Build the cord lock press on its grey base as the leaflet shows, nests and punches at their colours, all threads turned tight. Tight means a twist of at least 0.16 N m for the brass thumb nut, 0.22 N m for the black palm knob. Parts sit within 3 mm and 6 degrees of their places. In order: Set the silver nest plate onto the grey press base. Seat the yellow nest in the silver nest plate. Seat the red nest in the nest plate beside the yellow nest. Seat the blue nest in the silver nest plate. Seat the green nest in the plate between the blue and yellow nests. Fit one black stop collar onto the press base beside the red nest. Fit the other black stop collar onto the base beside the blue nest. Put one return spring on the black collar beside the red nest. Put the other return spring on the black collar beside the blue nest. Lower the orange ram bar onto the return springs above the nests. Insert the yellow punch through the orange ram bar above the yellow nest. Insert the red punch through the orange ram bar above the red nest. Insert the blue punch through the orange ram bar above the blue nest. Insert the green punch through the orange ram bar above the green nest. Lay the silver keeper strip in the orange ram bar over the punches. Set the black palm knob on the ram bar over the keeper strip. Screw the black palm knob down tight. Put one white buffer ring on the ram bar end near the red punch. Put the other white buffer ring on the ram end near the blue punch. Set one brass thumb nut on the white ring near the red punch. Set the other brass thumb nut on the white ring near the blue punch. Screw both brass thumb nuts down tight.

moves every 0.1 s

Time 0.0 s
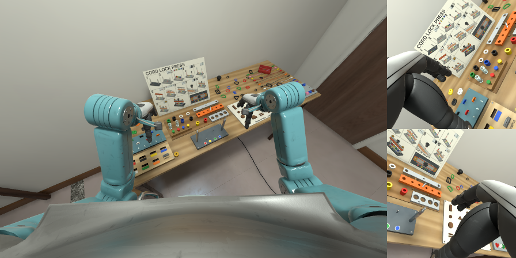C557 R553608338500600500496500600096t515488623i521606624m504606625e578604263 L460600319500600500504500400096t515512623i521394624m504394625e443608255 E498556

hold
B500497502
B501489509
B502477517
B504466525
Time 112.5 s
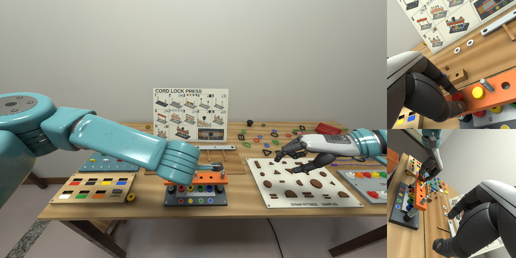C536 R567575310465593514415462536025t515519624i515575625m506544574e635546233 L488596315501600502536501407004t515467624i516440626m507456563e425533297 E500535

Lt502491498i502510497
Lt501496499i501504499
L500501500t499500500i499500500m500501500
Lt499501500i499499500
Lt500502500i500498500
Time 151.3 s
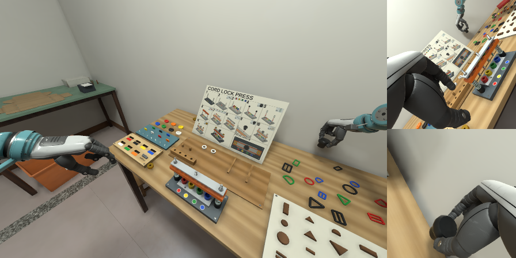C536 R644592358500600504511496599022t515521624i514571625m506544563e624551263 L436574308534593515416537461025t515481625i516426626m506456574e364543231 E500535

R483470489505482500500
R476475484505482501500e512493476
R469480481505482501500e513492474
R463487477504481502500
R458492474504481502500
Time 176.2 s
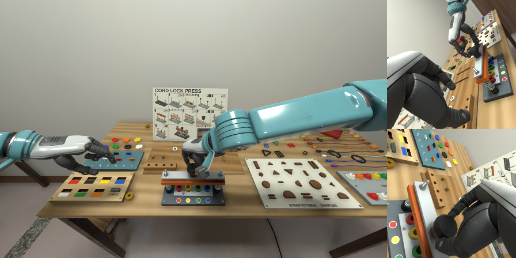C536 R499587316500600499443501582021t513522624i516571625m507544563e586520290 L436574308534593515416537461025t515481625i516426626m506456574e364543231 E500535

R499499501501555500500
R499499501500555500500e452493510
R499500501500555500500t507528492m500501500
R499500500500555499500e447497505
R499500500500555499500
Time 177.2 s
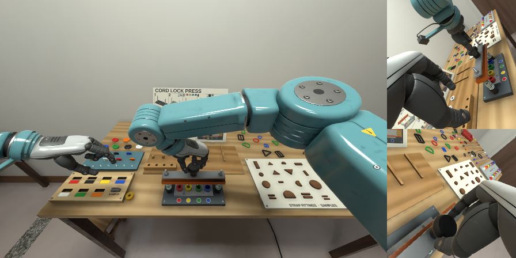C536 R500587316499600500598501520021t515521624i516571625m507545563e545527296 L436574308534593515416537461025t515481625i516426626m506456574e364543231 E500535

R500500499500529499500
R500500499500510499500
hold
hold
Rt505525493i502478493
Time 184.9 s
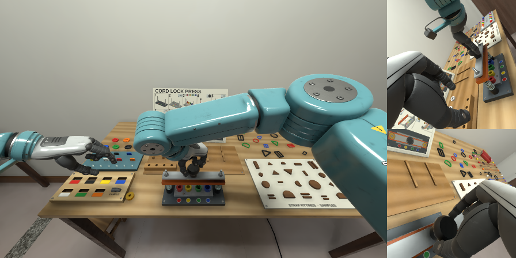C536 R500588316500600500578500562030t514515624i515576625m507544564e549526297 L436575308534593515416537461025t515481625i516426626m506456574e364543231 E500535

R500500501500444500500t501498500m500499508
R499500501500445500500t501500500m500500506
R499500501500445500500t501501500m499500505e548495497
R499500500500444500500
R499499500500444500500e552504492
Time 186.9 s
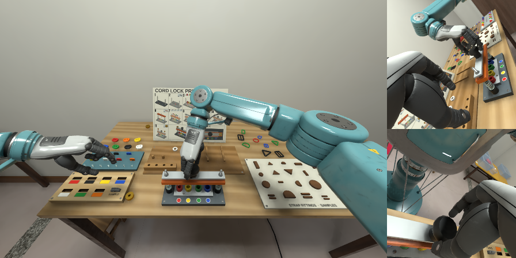C536 R499587315499600499465499406031t515515624i515579625m506543574e564543299 L436575308534593515416537461025t515481625i516426626m506456574e364543231 E500535

R500500499501468499500
hold
hold
hold
R500500501500503499500t500503500i500497501
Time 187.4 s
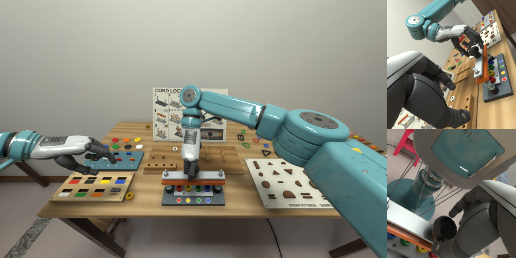C536 R499587315500600499483500401031t515515624i515579625m506543574e556542299 L436575308534593515416537461025t515481625i516426626m506456574e364543231 E500535

R500500501500506500500t500509500i500492501
R500500500500510500500t500502500i500497500
R500500500500515500500t501508499i501494499m500500499
R500501500500530500500t502516497i502486497m500500497e531499499
R500501501500545500500t503527493i503477493
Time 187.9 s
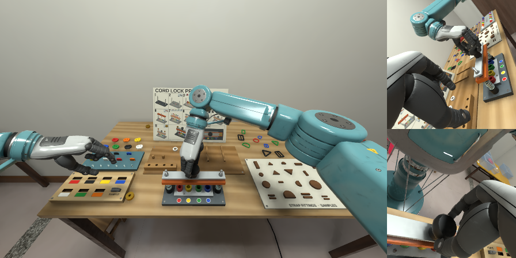C536 R499588315500600500449500414022t514520624i516571625m506543572e563543299 L436575308534593515416537461025t515481625i516426626m506456574e364543231 E500535

R501500500500553500500t503527492i502478493m500500497
R500500500500554500500t505530492i503474492m500500497e550493490
R500500500500554501500m500500497
R500500500500554501500i503475492m500500497e537477486
R500500500500548501500t506529491m500500497e527469486
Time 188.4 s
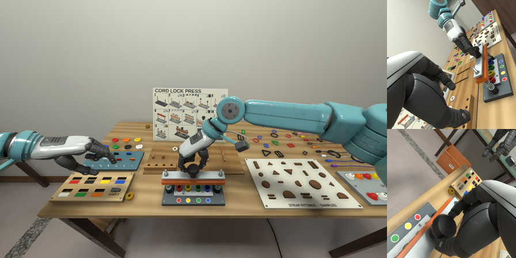C536 R499588316501600500400501493020t513521624i516570625m506543568e587537294 L436575308534593515416537461025t515481625i516426626m506456574e364543231 E500535

R500500500500542501500
R500500500500539501500t506530491m500500497e504463490
R499500499499538501500e498470493
R499500498499537500500e496490499
R499500499500540500500m500501498e492510506
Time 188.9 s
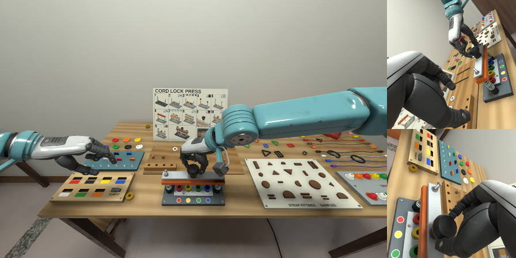C536 R499588316500600499419501559020t512521624i515570625m506543564e590523290 L436575308534593515416537461025t515481625i516426626m506456574e364543231 E500535

R499500500500547500500
R499500499500552500500
R499500499501554500500
R499500499501555499500
R499500499500555499500e447496509
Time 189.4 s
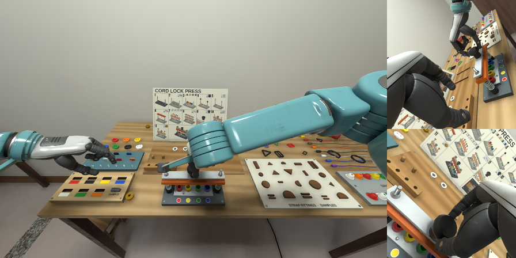C536 R500588316499600500501500600021t512521624i515570625m506544563e574524295 L436575308534593515416537461025t515481625i516426626m506456574e364543231 E500535

R499500499500555499500e448492504
R499500499500555499500
R499500499501555499500t508529491m500501500e453497498
R499500499501554500500e461511500
R499500500500554500500
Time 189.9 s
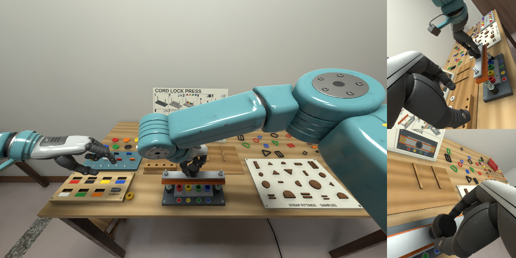C536 R500588315499600500584501554021t515522624i515570625m506545563e551524296 L436575308534593515416537461025t515481625i516426626m506456574e364543231 E500535

R499500499500555500500e470516499
R499500499500547499500e474504496
R500500500500526499500
hold
Rt503529491
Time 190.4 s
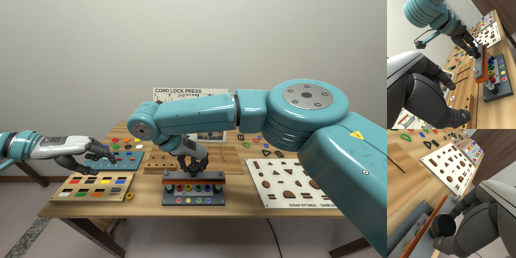C536 R500588315500600500600500504021t516521624i515570625m506545563e541528296 L436575308534593515416537461025t515481625i516426626m506456574e364543231 E500535

R500500500
Rt502518496i502484496
R500501500t500503500i500497500
Rt500499500i500501500
Rt500499500i500501500
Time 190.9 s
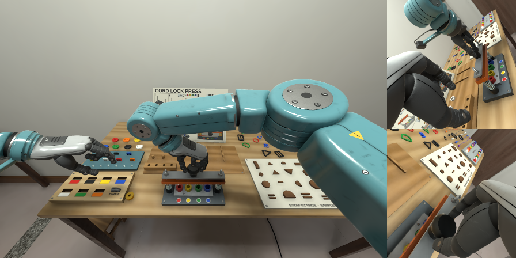C536 R500588315500600500600500504024t515519625i515572625m506545563e541528296 L436575308534593515416537461025t515481625i516426626m506456574e364543231 E500535

R501500501500492500500t501499500i501502500
R501500501500471500500t501498500i501502500
R500500502500452500500t500494499i500507500m500499503e522497504
R500500502500445500500i500506500m500498507
R500500502500444500500t499498500i499503500m500498507
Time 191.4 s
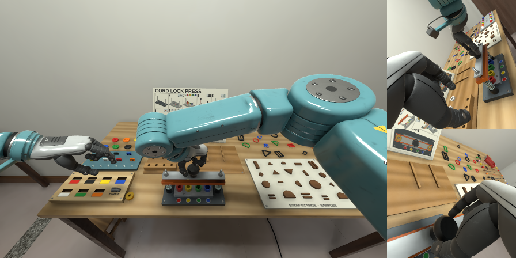C536 R500588316500600500575500567032t516513624i516578625m506544568e550526297 L436575308534593515416537461025t515481625i516426626m506456574e364543231 E500535

R499499501500444500500m500499507e539487499
R499499501500445500500m500500505
R499500500500445500500t500501500
R499500501499444500500e552502494
R499500501499444500500
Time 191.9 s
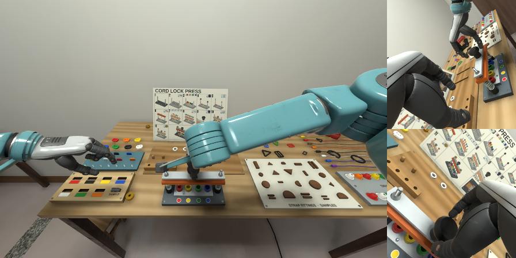C536 R499588316500600500482500598031t515515624i515578625m506543574e573523295 L436575308534593515416537461025t515481625i516426626m506456574e364543231 E500535

R499499500500446501500m500500501e547509490
R500500500500449501500
R500501500499453500500
R499500501499456500500e515507495
R499500501500459501500
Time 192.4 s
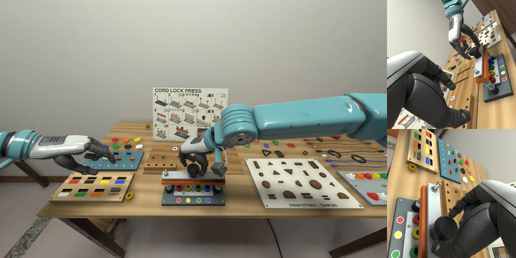C536 R499587316501600499412501548031t515515624i515578625m506543574e590528291 L436574308534593515416537461025t515481625i516426626m506456574e364544231 E500535

R499499501500460501500
R500501500500459500500e497519505
R499500499500458500500
R499500499501456500500
R499501499500450500500
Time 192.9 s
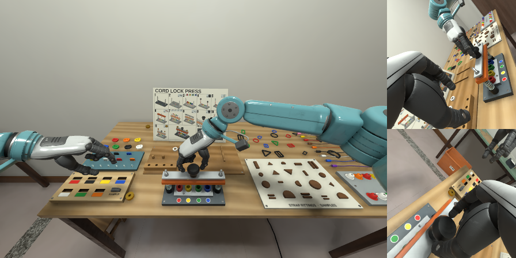C536 R499588316500600500404500474031t515515624i515578625m506543574e587538294 L436575308534593515416537461025t515481625i516426626m506456574e364543231 E500535

R500501499500445500500e459515513
R500500498500444500500
R500500498501444500500
R500500498501444499500e443498505
R501500499501454499500
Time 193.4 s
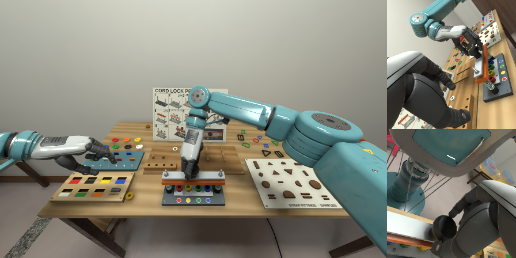C536 R498588315499600499470499405031t515515624i515578625m506543574e562543299 L436575308534593515416537461025t515481625i516426626m506456574e364543231 E500535

R501500500501475499500
R501500500
hold
hold
R500500500500503499500t500505500i501495500
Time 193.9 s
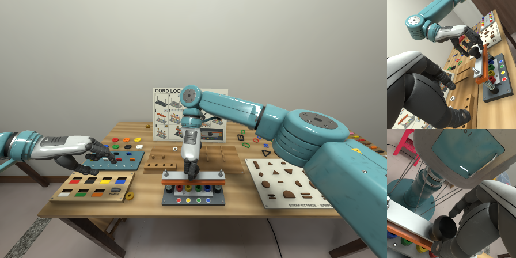C536 R499588315500600500483500402031t515515624i515578625m506543574e555542299 L436575308534593515416537461025t515481625i516426626m506456574e364543231 E500535

R500500500500506500500t500511500i501490500
R500501500500510500500t500504500i501497500
R500501500500515500500t501511498i501491498m500500498
R499501500500529500500t502521495i502482495m500500497e530499499
R500501500500543500500t503527493i502476493m500500497
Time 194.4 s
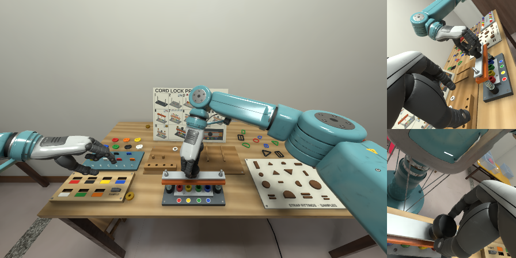C536 R499588315501600500450500413022t514520624i516571625m506543572e563543299 L436575308534593515416537461025t515481625i516426626m506456574e364543231 E500535

R500500500500549500500t503526493m500500497
R500500500500551501500t504529492i503474492m500500497e548494491
R499500500500551501500i504475492m500500497
R500500500500550501500m500500497
R500500500499547501500m500500497e528476487
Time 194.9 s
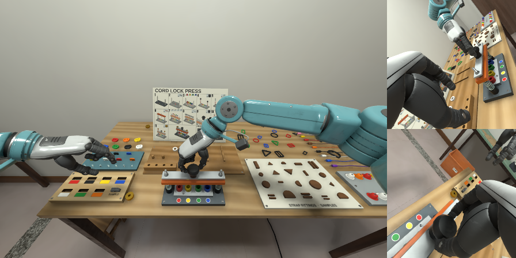C536 R499588316501600500402501478021t513520624i516570625m506543568e586538295 L436575308534593515416537461025t515481625i516426626m506456574e364543231 E500535

R500500500499545501500e516464488
R499500500500542501500t506530491m500500497
R499500500500539500500
R500500499500538500500e495483497
R499501499500542500500m500501498e494508505
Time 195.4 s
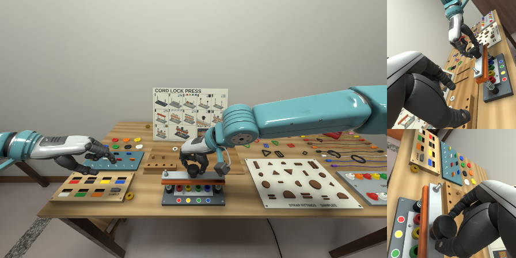C536 R499588316500600499414500551021t512520624i516570625m506543564e590523290 L436575308534593515416537461025t515481625i516426626m506456574e364543231 E500535

R499500500500546500500
R500500501500550500500
R499500501500551499500
R499500500501551499500
R499500500501551499500
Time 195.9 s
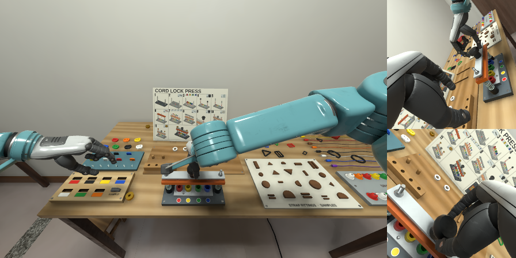C536 R499588316499600499485500599021t512521624i516570625m506544563e576524295 L436575308534593515416537461025t515481625i516426626m506456574e364543231 E500535

R499500500500546499500t508529491m500501500e455497506
R499500500500538499500e463494502
R499500500500533499500
R499500500500531499500e470500500
R499500500500531499500e471500499
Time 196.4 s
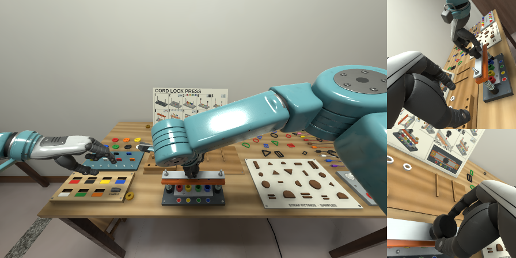C536 R500588316499600500556501583022t513521624i517570625m506545563e558523297 L436575308534593515416537461025t515481625i516426626m506456574e364543231 E500535

R499500500500531499500
R499500500500532499500e478512501
R500500500500532499500
R500500500500532499500t509529492
R500500499500531499500
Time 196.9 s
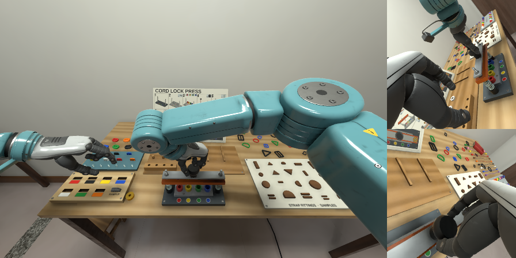C536 R500588316500600500592500539021t511521624i517570625m506545563e547527297 L436575308534593515416537461025t515481625i516426626m506456574e364543231 E500535

R500500499500525500500e488505499
R500500500500517500500t512529492
R500500500500512500500e493497498
R500500500500511500500t514529491
R500500500500511500500
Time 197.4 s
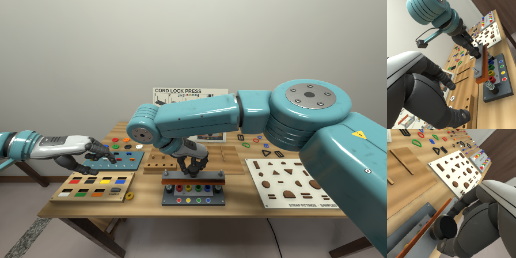C536 R500588315500600501599500513021t510521624i518570625m506545563e542528296 L436574308534593515416537461025t515481625i516426626m506456574e364543231 E500535

R500500500500497500500
Rt515529491
hold
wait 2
Li499499500
Rt514529491 Lt500506501i499492501
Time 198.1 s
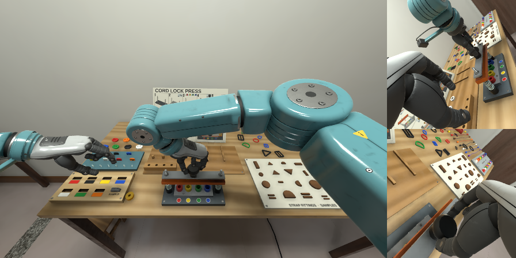C536 R500588315500600501598500519021t512521624i518570625m506545563e543528296 L436575308534593515416537461026t515481625i515425626m506456574e364543231 E500535

Lt499517501i499481501
Lt500526499i500475499
Lt500525497i501478496
Rt515530491
hold
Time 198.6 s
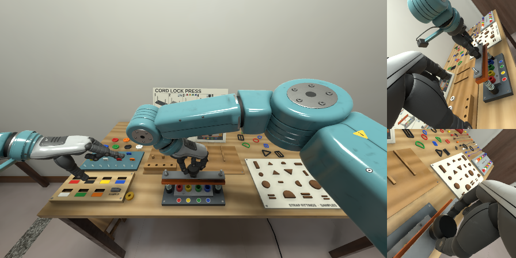C536 R500588315500600501598500519021t513521624i518570625m506545563e543528296 L436575308534593515416537461069t515511623i515398625m506456574e364543231 E500535

hold
hold
Rt512523494i500480494 L504505507499499501500t500492501i500502500
R500501501t504508499i499493499 L510510516499497502500t500486501i500508500
Rt500499500i500501500 L517517528498495504500t500485500i500510500
R499500500 L522523537497493505500t500487494i500507498
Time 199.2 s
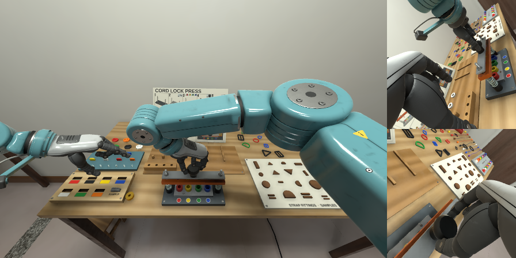C536 R500588315500600501598500518023t512520624i517571625m506545563e543528296 L439579314530594515416534457053t515500624i516407626m506456574e365542239 E500535

R499499500t501499500i501502500 L525526541497493505500t500487486i500508490
R500498500t501498500i501502500 L525527542497493505500t500489484i500512482
R500493499t501493500i500505500m500499502 L525526541497492506500t501491488i501511484e524489549
R500488499t502494500i499507500m500499505e500489497 L525526542497492506500i501509491e529489549
R500482500t502497500i498505500m500500506e499485496 L525526542497492506500i500503498
